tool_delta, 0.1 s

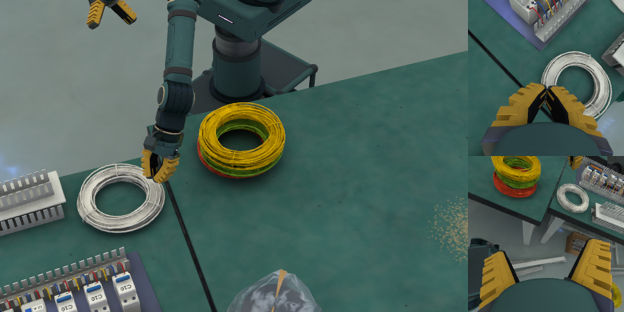R -335 1225 1658, 30 66 -69, -68 -35 -64, 87. L -194 1305 1182, -28 87 -42, -84 0 55, 1. Camera 1443, -1 72 69, 100 1 0

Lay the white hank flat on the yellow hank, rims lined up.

R500500500 L491511533497500505539
